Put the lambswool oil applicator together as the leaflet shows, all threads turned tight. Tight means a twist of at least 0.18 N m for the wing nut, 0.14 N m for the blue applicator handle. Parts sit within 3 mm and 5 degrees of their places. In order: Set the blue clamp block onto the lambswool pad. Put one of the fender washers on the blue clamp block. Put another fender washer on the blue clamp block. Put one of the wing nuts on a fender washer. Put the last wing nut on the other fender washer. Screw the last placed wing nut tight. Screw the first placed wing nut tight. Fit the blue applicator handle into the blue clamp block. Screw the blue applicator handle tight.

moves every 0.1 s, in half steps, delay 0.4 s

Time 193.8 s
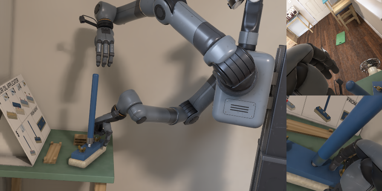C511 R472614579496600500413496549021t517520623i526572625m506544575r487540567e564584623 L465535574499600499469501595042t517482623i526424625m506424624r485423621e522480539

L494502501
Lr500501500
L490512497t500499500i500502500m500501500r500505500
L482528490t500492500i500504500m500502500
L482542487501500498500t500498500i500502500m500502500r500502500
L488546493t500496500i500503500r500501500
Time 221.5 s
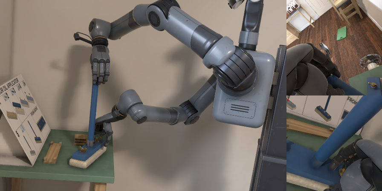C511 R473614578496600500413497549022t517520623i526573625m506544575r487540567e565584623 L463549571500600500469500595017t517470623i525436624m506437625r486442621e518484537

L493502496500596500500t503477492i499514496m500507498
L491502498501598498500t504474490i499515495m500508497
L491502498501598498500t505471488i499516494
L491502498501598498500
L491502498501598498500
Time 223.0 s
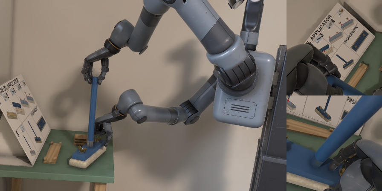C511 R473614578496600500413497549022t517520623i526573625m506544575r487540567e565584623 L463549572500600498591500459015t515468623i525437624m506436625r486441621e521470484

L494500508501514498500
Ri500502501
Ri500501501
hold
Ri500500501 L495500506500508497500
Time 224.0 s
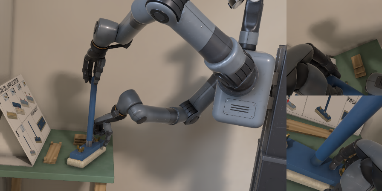C511 R472614578496600500413496549023t517520623i526575625m506544575r487540567e564584623 L463549571499600499541500409015t515468623i525437624m506436624r486441621e515482475

L498502509500548497500e478528523
Ri500498501 L499500510501548498500
L499502510501546498500
R503528503i500498500 L498502509500548497500t502471488
L499502507500548497500
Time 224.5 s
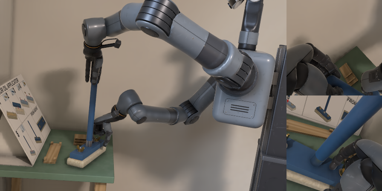C511 R472614578496600500413496549022t517520623i526574625m506544575r487540567e564584623 L462549571498600500500500400015t516469623i525437624m506437624r486441621e510491477

Ri500497500 L501502508500548497500e481520541
L501502508500542497500
L501502508500530497500t499472488
L501502508500520497500
L499502507498518499500
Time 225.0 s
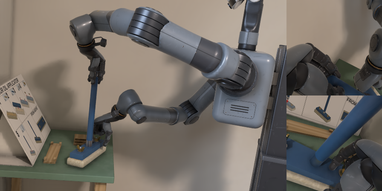C511 R472614578496600500413496549022t517520623i526573625m506544575r487540567e564584623 L462549571498600501458500409014t519468623i525437624m506438624r486441621e505498484

L499502507498518499500
L499502507500516497500t497472488i499514495
L499502507500516497500
L496502502500498500500
Ri500496500
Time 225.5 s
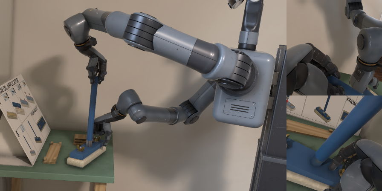C511 R472614579496600500413496549022t517520623i526573625m506544575r487540567e564584623 L463549571498600501438499422014t519468623i525438624m506437624r486441621e503501490

L496502505
Lt498473489i499511496m500510496
hold
L496502505500500500500
Ri499495500
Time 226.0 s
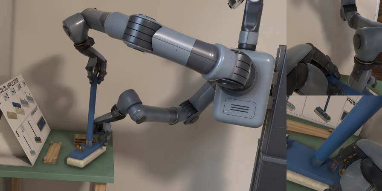C511 R472614578496600500413496549022t517520623i526574625m506544575r487540567e564584623 L462549571497600502436499423013t517467623i525440624m506435625r486441621e503501489

hold
Ri499494500
L496502507
Lt499482494i500506498m500508498
Ri499493500 L498500509t500496499i500501500m500502500
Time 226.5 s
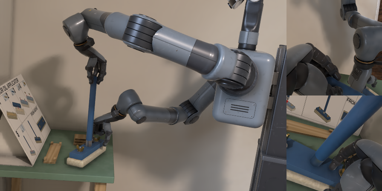C511 R472614578496600500413496549022t517520623i526574625m506544575r487540567e564584623 L462549570497600502436499423013t516467623i525441623m506435625r486441621e503501489

L498500512498500496500t500501500i500499500m500499500r500499500
Li500498500m500498500r500498500
Lt499500499i500497500m500497500r500497500
Lt499499499i500498500m500497500r500497500
Ri499495499 Lt499505499i501494500m500494500r499491500
Lt500510499i501487500m500491499r499486500
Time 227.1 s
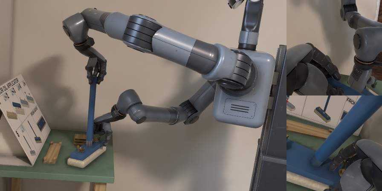C511 R472614578496600500413496549021t517520623i526572626m506544575r487540567e564584623 L462549571498600501436500423019t517472624i525439624m506434625r486440621e502501490

Lt500510500i501489501m500494500
Ri500496499 Lt501505501
hold
Lt501498500
hold
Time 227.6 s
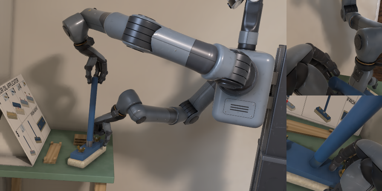C511 R472614579496600500413497549021t517520623i526572625m506544575r487540567e564584623 L462549572498600501436500424039t516481623i526426624m506425624r485427622e502501490

Ri500496500 Lt500499500
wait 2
L497496500
L497480500
L497466500
Ri500497500 L496460502
L496466502
L497482500
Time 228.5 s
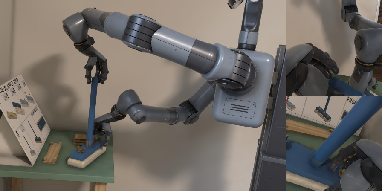C511 R472614579496600500413497549021t517520623i526572624m506544575r487540567e564584623 L462547572498600501436500423040t517481624i526425625m506424625r485425621e502501490

Ri500496501 L497496500
hold
hold
Ri500497500
hold
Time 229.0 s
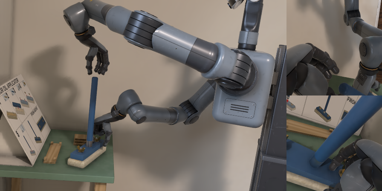C511 R472614579496600500413497549021t517520623i526572625m506544575r487540567e564584623 L463540572498600501436500423040t517481624i526425625m506424625r485425621e503499491

hold
L497502500
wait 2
L496504502500480500500t500499500i500501500m500502500r500502499e507488482
L496508502498458499500t500497500i500502500r500504499
L497508500498444499500t501487498i499507499m500504499r500503500
L497510500500438500500t500498500i500502500m500501500
Ri500498499 L497508500500436500500t501490498i499507499m500505499e527468452
L497510500498434499500t499504500i500499500m500501500e529462462
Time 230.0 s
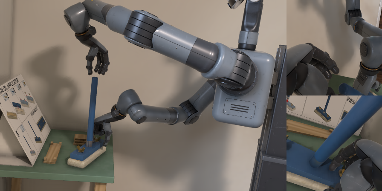C511 R472614579496600500413497549021t517520623i526572625m506544575r487540567e564584623 L463540572498600501444500417039t517481624i526425625m506425625r485426621e504497487

Ri500498500 L496508502500434500500e530462467
L497510500500436500500t499506501e529462475
L497514500501440498500t500503501e526464485
L499520502501448498500e522466495
L496530502500468500500
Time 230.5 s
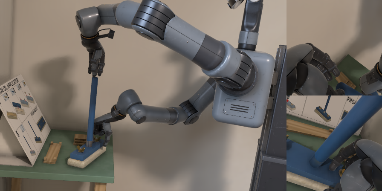C511 R472614579496600500413497549022t517520623i526573624m506544575r487540567e564584623 L463542572499600499499499400027t517474623i526430624m506429624r485428621e511489476

L496536502
L496528502
hold
hold
Ri500497501
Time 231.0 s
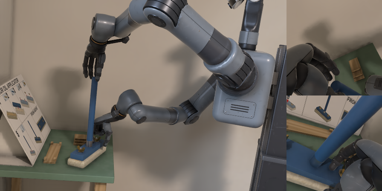C511 R472614578496600500413497549022t517520623i526573625m506544575r487540567e564584623 L463547572500600500541500409033t517478624i526429624m506429624r485428621e515483474

Lt500496500i500502500m500502500r500503500
Lt500494500i500504500m500505500r500505500
Lr500505500
Lt500495500i500504500m500505500r500505500
Lt500501500i500504500m500505500r500505500
L496504502500502500500i500504500m500505500r500505500
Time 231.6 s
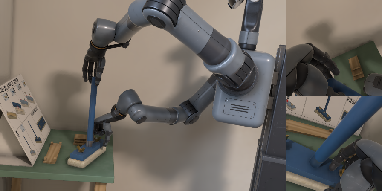C511 R472614578496600500413497549021t517520623i526573625m506544575r487540567e564584623 L463549572500600500540500409030t517476624i526430624m506430624r485430621e515483475

Li500504500m500505500r500506500
Ri500498499 Li500504500m500505500r500506500
L496502499500502500500i500504500m500499500r501506500
L497502500500508500500i500504501m500499500r501506500
L497502500500512497500i500504500r501506500
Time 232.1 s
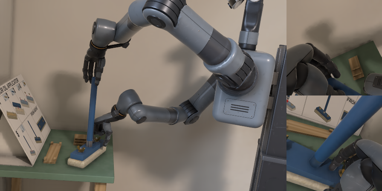C511 R472614578496600500413497549021t517520623i526572625m506544575r487540567e564584623 L463550572500600500540500408022t517475624i525436624m506438625r486438621e515483474

L497502500500516497500i499506500
Ri500497501 L496502502500516500500t500493499i500504499m500502499r500500499
L496502502500510500500t501486497i499507497m500504498
Lt501483496i499508496m500504498r500498500
Lt502482495i499509496m500505498
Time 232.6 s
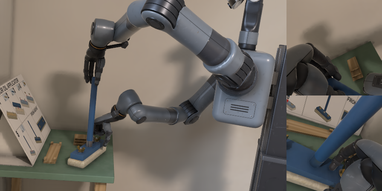C511 R472614579496600500413497549022t517520623i526573624m506544575r487540567e564584623 L463550572500600500534500406020t517476624i525441625m506438625r487447621e514485474

Lt502479494i499511496
L496502502500504500500t502478493m500506498
L496502502500520500500
L496502502501536498500t502476492i499513495m500507497
L496502502501546498500t502474491i499515494m500508497
L495502503500548500500t502472489i499516493m500509496e479528519
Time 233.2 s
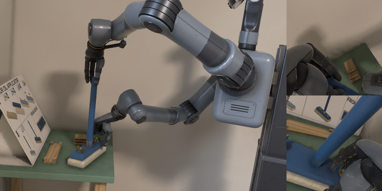C511 R472614578496600500413497549022t517520623i526573625m506544575r487540567e564584623 L463550572500600499527499404015t517472624i524443624m506439624r487446621e513487474

L495502503500548500500
L496502505501548498500i499513494
L497502503501548498500t500474490m500511496
L496502505500550500500t500476491i500503499m500515494r500502500e481522539
L495502503498548499500t501478491i499507497m500510496r500504498
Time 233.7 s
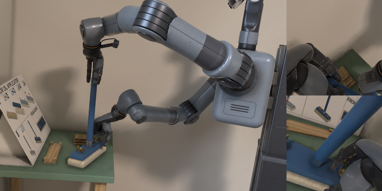C511 R472614578496600500413496549022t517520623i526573625m506544575r487540567e564584623 L463550572499600500493499400011t519470623i524446624m506438625r487446621e508494477

Ri499495499 L493502502498548499500i499511496m500508497r500505498
L493504499500548500500t502481492i499513495
Ri499494499 L494504501500548500500e489512548
L496504502498548499500t503480491i499514494m500504499
Ri499493500 L496504502498546499500i499515494m500504499
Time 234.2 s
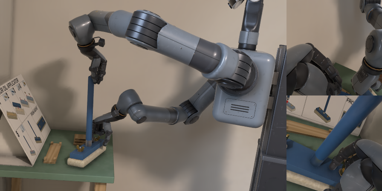C511 R472613578495600500413496549023t517520623i526575625m506544575r487540567e564584623 L464549572500600500451500413000t518459620i524449622m506446622r487448620e503501486

Ri499492500 L496504502498548499500t503480491
L496506505500548500500t503479490i499515493m500504499
Ri499491499 L495506506500548500500t503478490i499515493e498508558
L496506507498544499500e502502557
Ri499490499 L496506507498528499500m500503499
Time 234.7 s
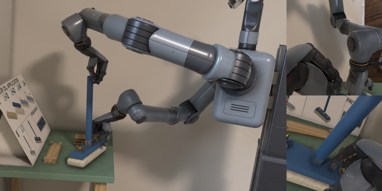C511 R472613578495600500413496549023t517520623i526575625m506544575r487540567e564584623 L464549571499600500419500441000t517459621i524450624m506450621r487451619e501504498

Lt503477490
R506528499i499490499 L496508507m500504499
Lt503478490
Ri499489498 L495504503500500500500t501486493i499510495m500502499r500499500
Lt500493497i500505498m500500501r500498501
